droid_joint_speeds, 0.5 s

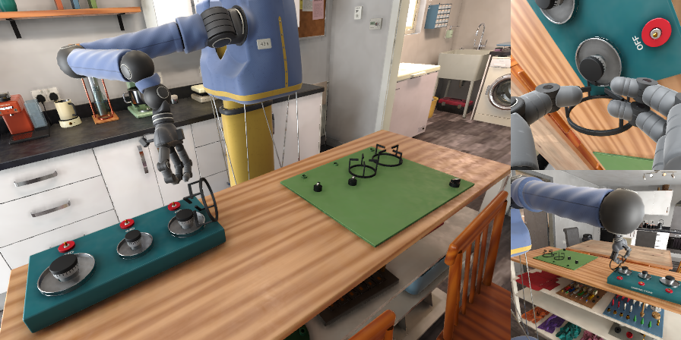R joints 117 105 -122 127 -65 -24 -37, 536 -656 175, 46 -10 -88, -69 58 -43, 30, tips 0 -27 159, 15 26 160, -15 25 160. Torso joints 828. Base. Camera 1282 -838 584, -76 46 -47, 55 83 -7

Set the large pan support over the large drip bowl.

[0.03, 0.54, -0.26, 0.26, 0.87, -0.26, -0.97, 0.81, 0.000, 0.000, 0.000, 0.000, 0.000, 0.000, 0.000, 0.000, 0.000, 0.002, 0.000, 0.000, 0.000]
